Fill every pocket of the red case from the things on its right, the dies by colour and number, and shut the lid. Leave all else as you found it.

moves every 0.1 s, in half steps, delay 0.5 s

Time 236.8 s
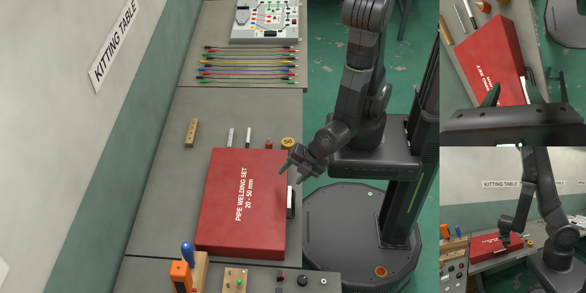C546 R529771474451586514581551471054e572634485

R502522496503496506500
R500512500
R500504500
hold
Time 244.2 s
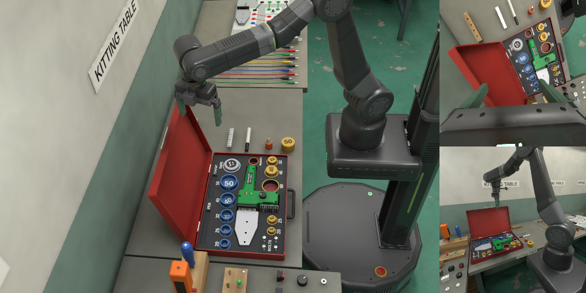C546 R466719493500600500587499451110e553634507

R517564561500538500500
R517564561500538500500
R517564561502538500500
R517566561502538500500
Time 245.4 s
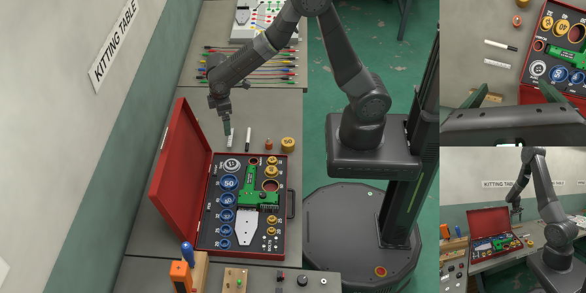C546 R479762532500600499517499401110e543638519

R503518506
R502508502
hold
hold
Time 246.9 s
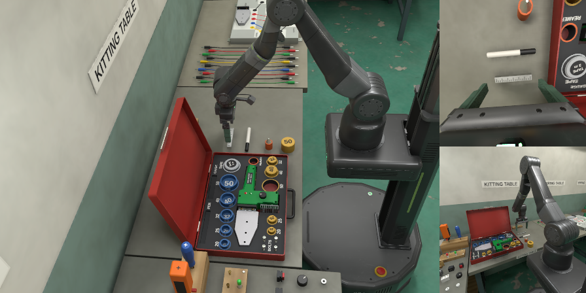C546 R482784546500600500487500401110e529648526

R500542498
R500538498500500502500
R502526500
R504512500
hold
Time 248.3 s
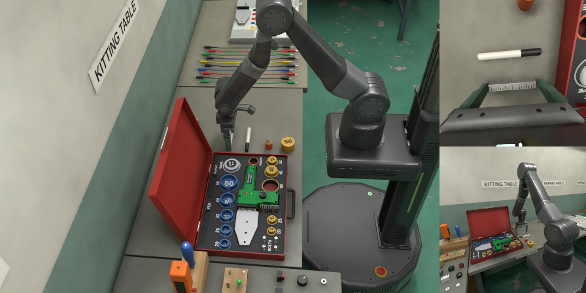C546 R482794545500600500487500401110e522654526

R502480500
R502460496500500500490
R499440488
R493432469
R486438445
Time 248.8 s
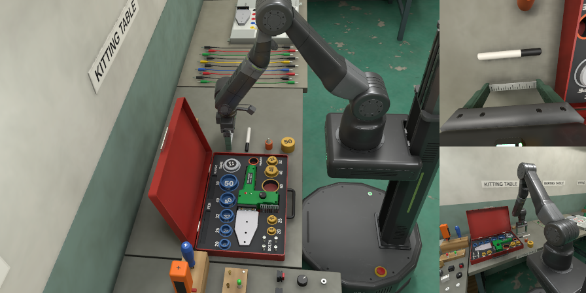C546 R482794545500600500487500401099e522654526

R480454424
R476472410
R474486404
R473494402
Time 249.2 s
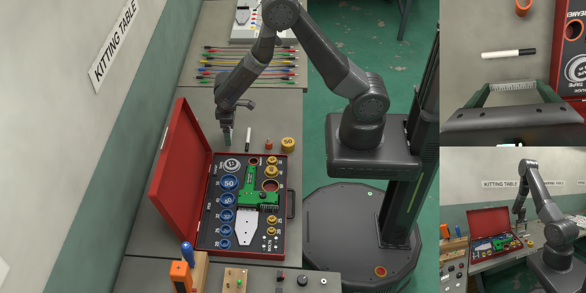C546 R482786544500600500487500401099e527649525

R473498400
R473498400
R475502400
R475508402
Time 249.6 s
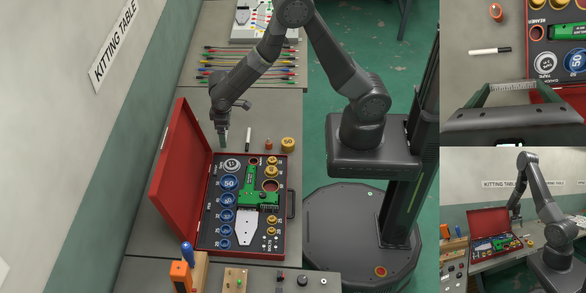C546 R477776529500600500487500401099e533645517

R477516412
R480526428
R487532451
R495532476
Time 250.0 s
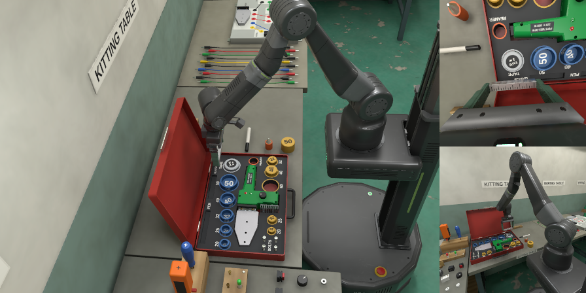C546 R471776507500600500487500401099e532647505

R499522494
R502508500
hold
hold
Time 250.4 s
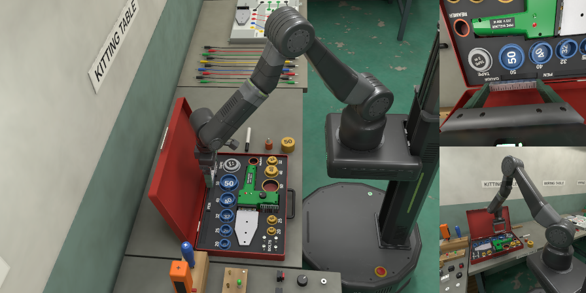C546 R466780488500600500487500401099e528653495

hold
hold
hold
R500498504
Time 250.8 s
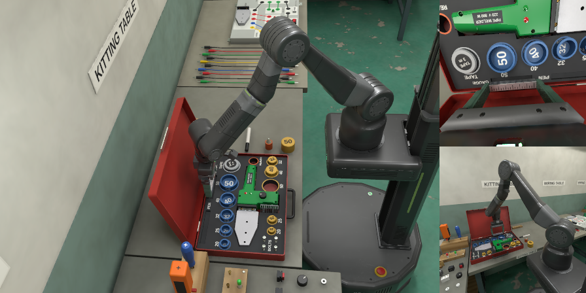C546 R465785484500600500487500401099e525656492

hold
hold
hold
hold
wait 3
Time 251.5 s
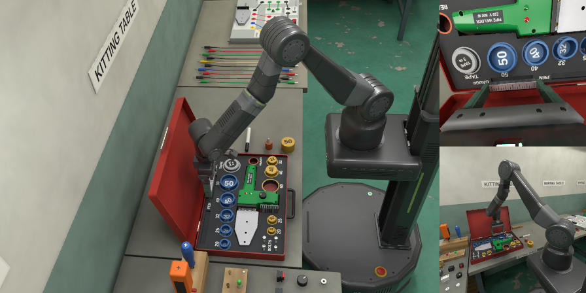C546 R465785485500600500487500401099e525656492

hold
R504504502
R504510502500502500500
R504516502
R504518502
R504516502
R502512502
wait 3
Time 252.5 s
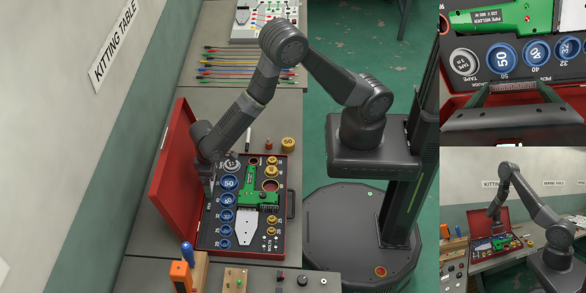C546 R465787485500600500486500401099e524657492

R502498502500500500510
R502498502500500500506
hold
hold
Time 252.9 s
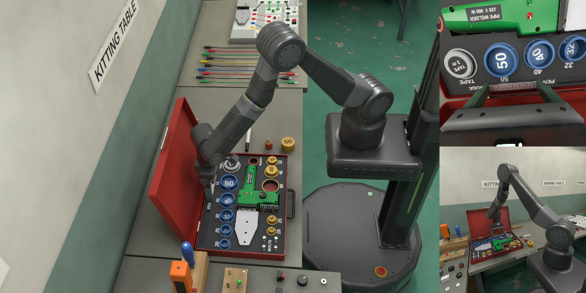C546 R465790485500600500486500401099e523659491

hold
hold
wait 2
R502492500
R502478500
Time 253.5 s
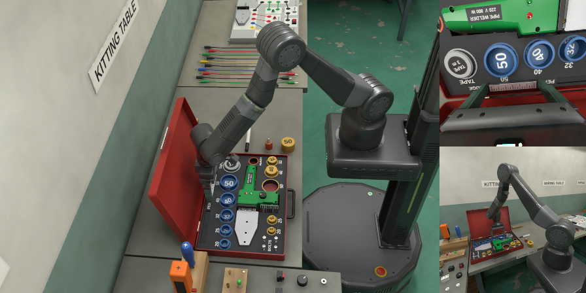C546 R465790485500600500486500401109e523659491

R509462505
R520450514
R539450528
R563460542
R580474552
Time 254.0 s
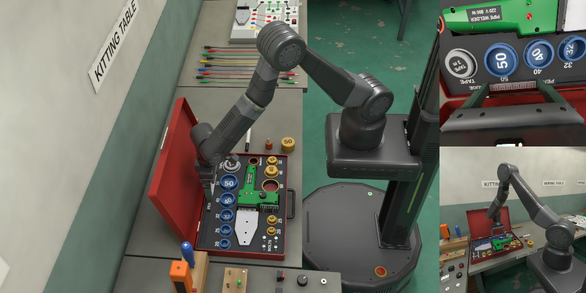C546 R465789485500600500486500401105e523659491

R586486555
R589494557
R591498559
R591498559
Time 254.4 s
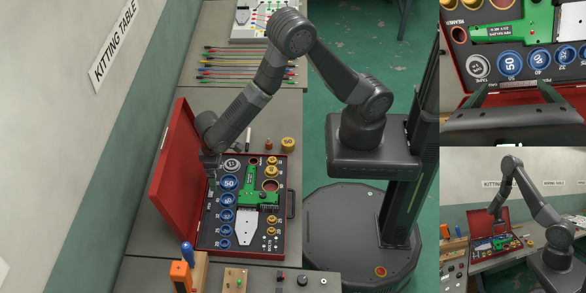C546 R471780489500600500486500401105e530652495

R591498557
R589500557
R589500559
R589500559
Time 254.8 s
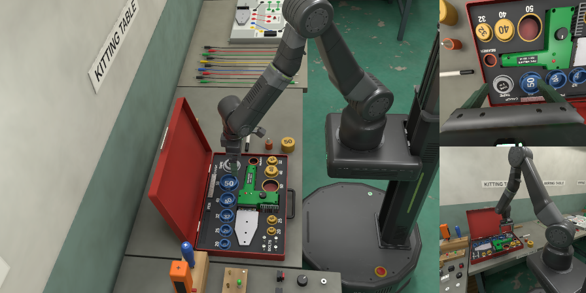C546 R490777501500600500486500401105e540642501

R591502557
R584506553
R576510548
R556516536
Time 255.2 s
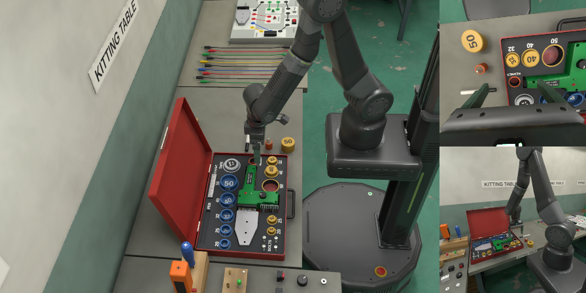C546 R509777513500600500486500401105e549636508

R535518522
R517516510
R506508503
R502504502
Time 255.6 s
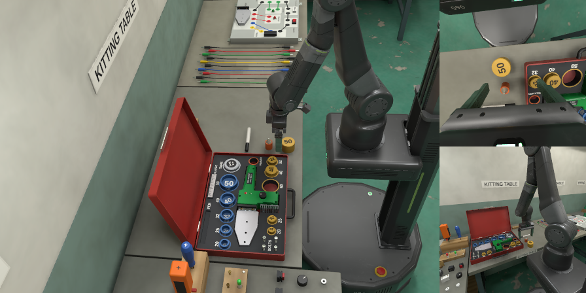C546 R528778525500600500486500401105e556632514

hold
hold
hold
hold
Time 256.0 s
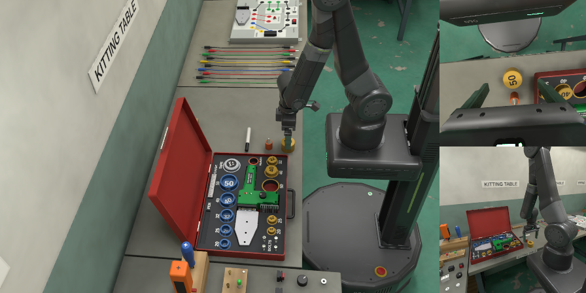C546 R535782529500600500486500401105e554633516

hold
hold
R500500498
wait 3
R502500502500498500460
hold
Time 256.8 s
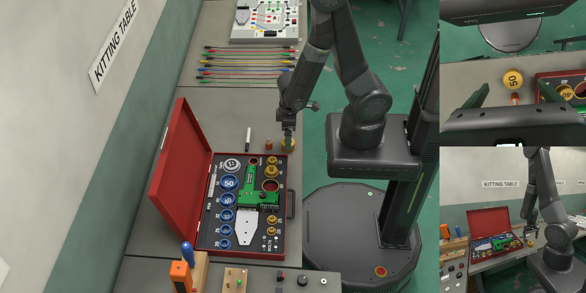C546 R535782530500600500486500401105e553634516

hold
hold
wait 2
R500504500
R500512500
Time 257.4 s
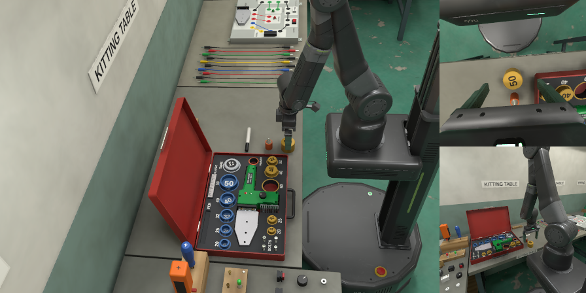C546 R535782530500600500487500401105e553634516

R498522500
R498532500
R500534500
R502528500
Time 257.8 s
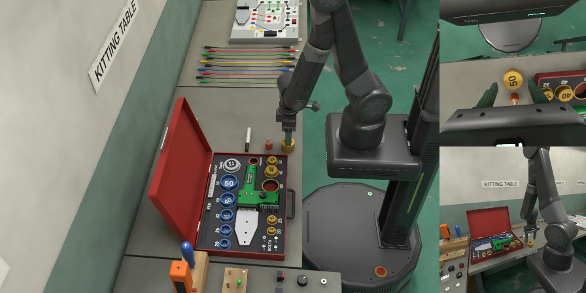C546 R535782530500600500487500401065e553634516

R502516500
R500506500
hold
hold
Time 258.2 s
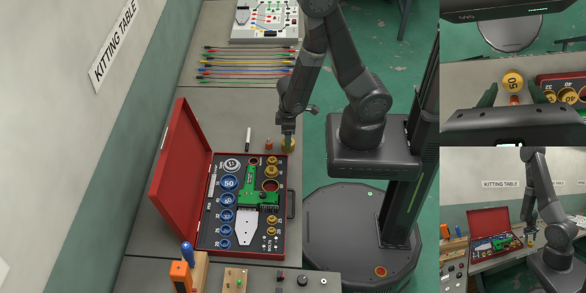C546 R534787530500600500487500401065e545637515

hold
R502500500500500500476
hold
hold
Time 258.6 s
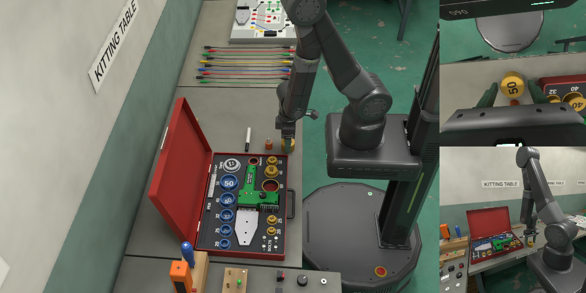C546 R534791529500600500487500401065e539641514

hold
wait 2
R500490500
R500476500
R499456494500496502500
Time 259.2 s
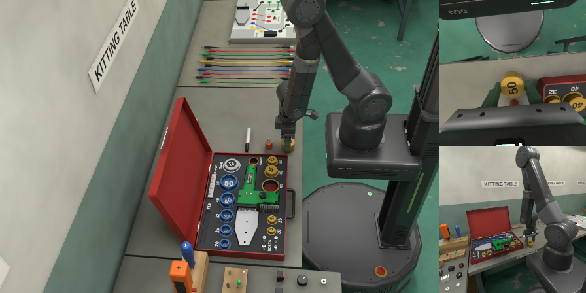C546 R534791529500600500487500401049e539641513

R496436484500490500500
R491432471500480500500
R483444456500472500500
R476462446500466500500
R476476442498462500500
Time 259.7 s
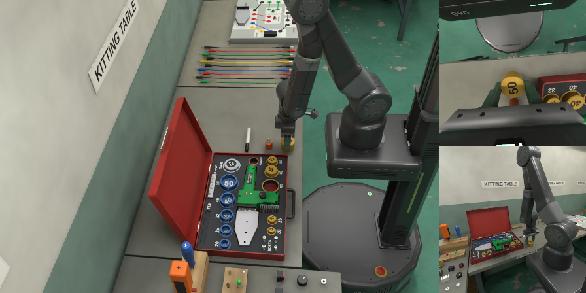C546 R534789529500600500487500401049e542639514

R476486442498462500500
R476492442500462500500
R476496440500462500500
R476498440500462500500
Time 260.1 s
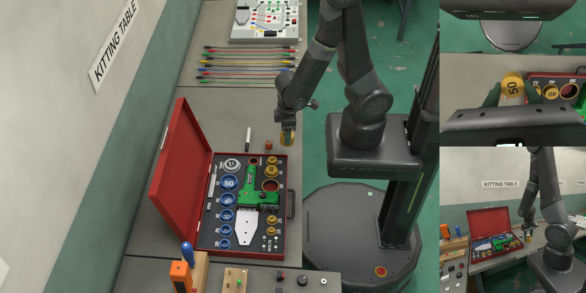C546 R532776523500600501501501400049e562630513

R476500442498462500500
R476500442498462500500
R476504442500464500500
R476508442500464500500
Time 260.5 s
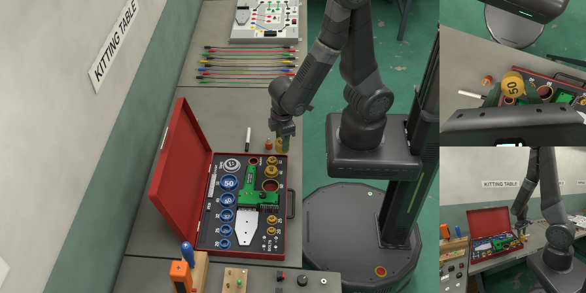C546 R526772511500600500529500404049e565630509

R478514446500464500500
R481522450498468500500
R486528463498476500500
R492532481500486500500
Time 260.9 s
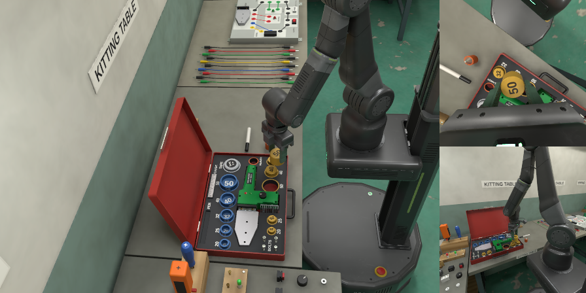C546 R521772498500600500555500417049e563631503

R497524494
R500510500
hold
hold
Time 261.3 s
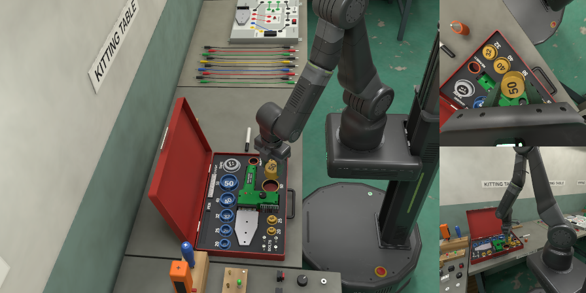C546 R516776485500600500575500434049e558635495

hold
hold
hold
hold
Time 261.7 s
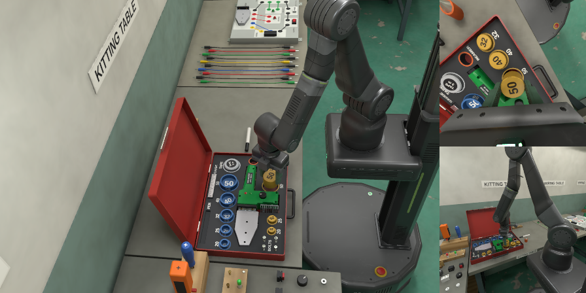C546 R515781482500600500579500439049e553639490

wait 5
R502504502
R502510502
R500518500
R500522500
R500522500
R502520502
R502518502
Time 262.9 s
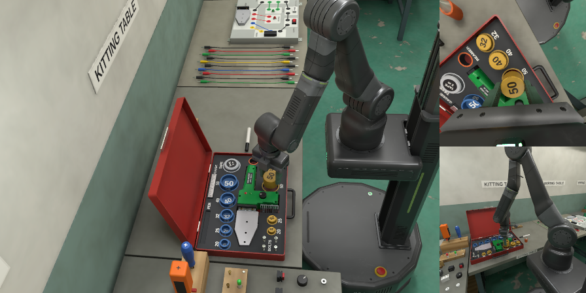C546 R515782483500600500579500439049e552639490

R502514502
hold
R500500502
hold
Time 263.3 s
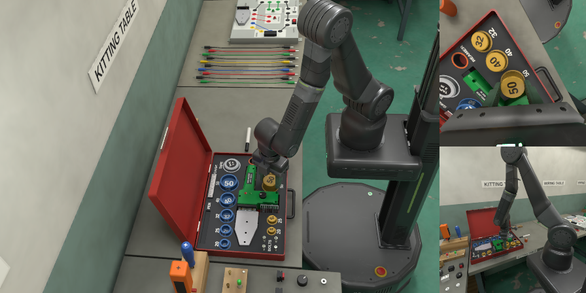C546 R515787482500600500579500439049e549642487

hold
R502498500498498500510
R502498500498498500505
hold
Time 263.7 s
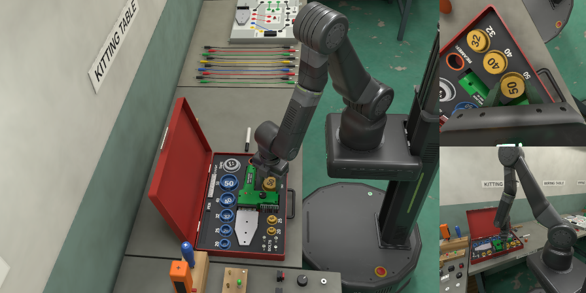C546 R515790482500600500579500439049e546644485

hold
hold
hold
R502498502
R502486502
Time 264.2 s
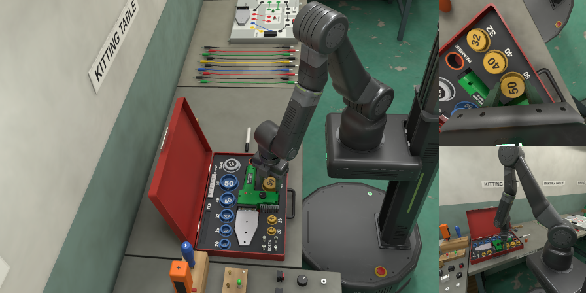C546 R515790482500600500580500439049e546644485

R500470504
R502456518
R504450536
R505456564
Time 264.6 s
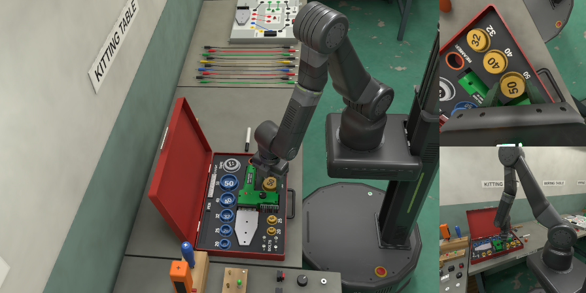C546 R515790482500600500580500439054e546644485

R505470588
R505484602
R505492606
R505498608
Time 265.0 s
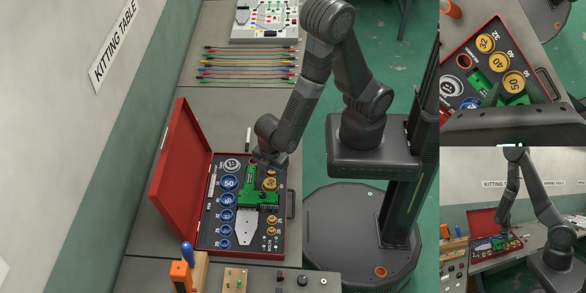C546 R515783485500600499580500440054e550640489

R505502606
R506506598
R505508584
R504512560
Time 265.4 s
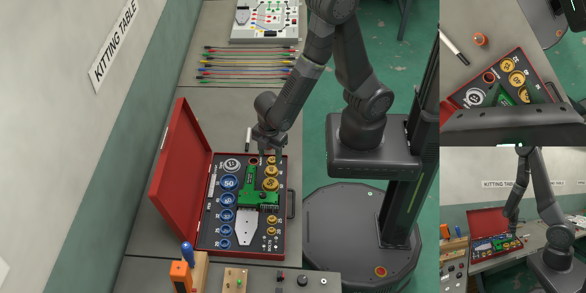C546 R516777504500600499580499439054e555635502

R502514534
R502510516
hold
R500500502
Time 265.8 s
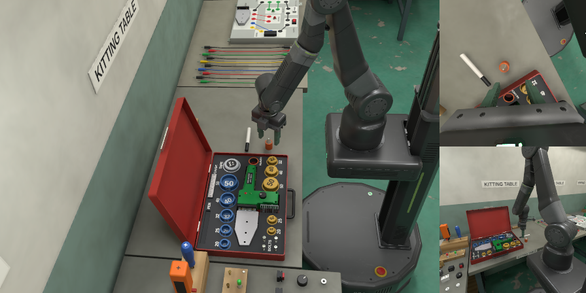C546 R517778525500600499580499439054e552634514

hold
hold
hold
hold
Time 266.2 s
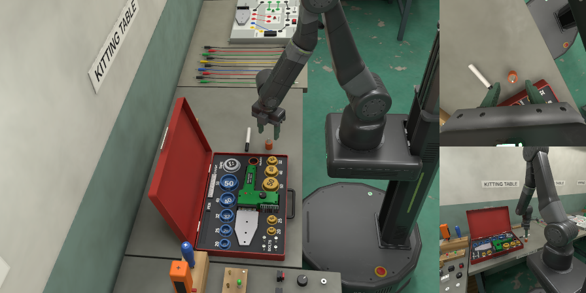C546 R517780532500600499580499439054e549636518

hold
R502500498
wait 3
R500510500
R500522500
R500534498502502500500
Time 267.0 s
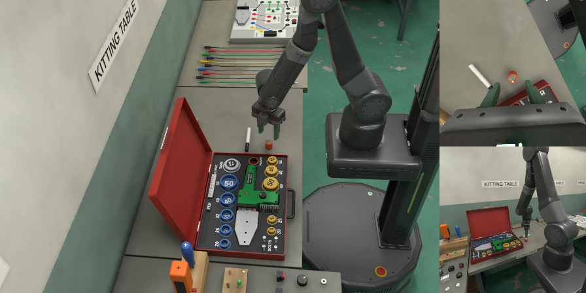C546 R517780532500600499580500439054e548636518

R502540498
R502536498
R502526500
R502514500
hold
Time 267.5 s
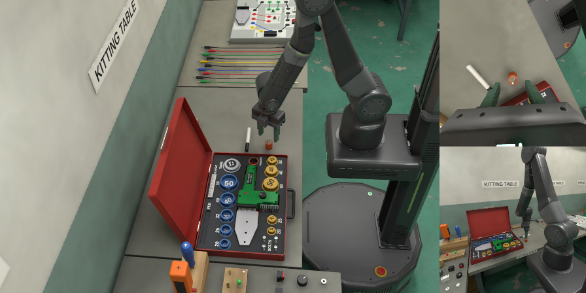C546 R517784532500600500579500439054e545637518

hold
hold
R500498502500500502464
hold
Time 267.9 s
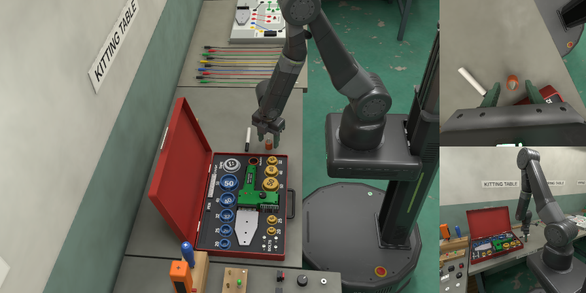C546 R517791532500600500579500439054e537642517

R502500500
hold
hold
hold
hold
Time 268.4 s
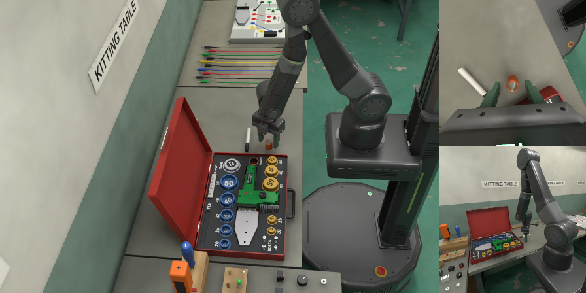C546 R517791532499600500579501439054e536643517

hold
R502490500500500500490
R500476500
R498456496500498500500
R495436492500496500500
R488428479500490500500
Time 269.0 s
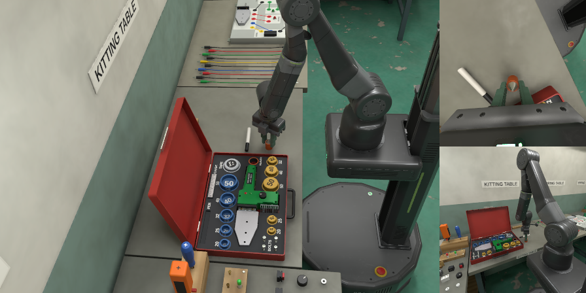C546 R517791532499600500579501439026e536643517

R474436463500482500500
R460458446500474500500
R451484435500468500500
R451508435500468498500
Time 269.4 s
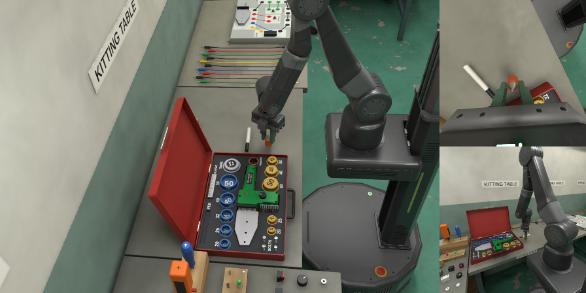C546 R516784531499600500580501440026e542639517

R458528444498472500500
R472536463498480500500
R488536483
R498526496
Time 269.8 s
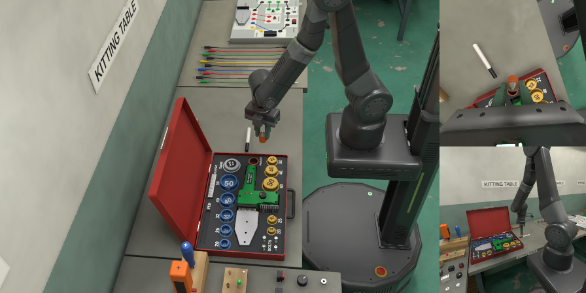C546 R510773522499600501588501453026e555633514

R502512500
hold
hold
hold
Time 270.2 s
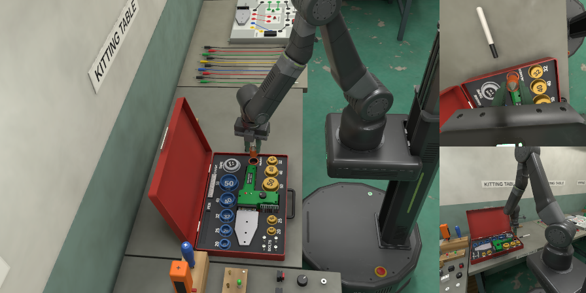C546 R502779512500600500595500469026e546638507

hold
hold
hold
hold
hold
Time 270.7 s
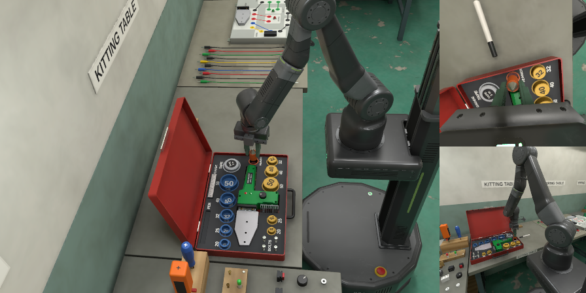C546 R502781511500600500595500469026e543640506

hold
R502504500
R502512500
R502518500
R502522500
R502524500500498502500
R502522500
R502518502500500500500
R500514502
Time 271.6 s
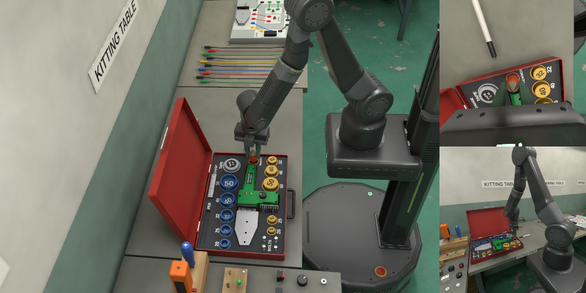C546 R502783511500600500595500469026e541641506

hold
hold
hold
R502500500
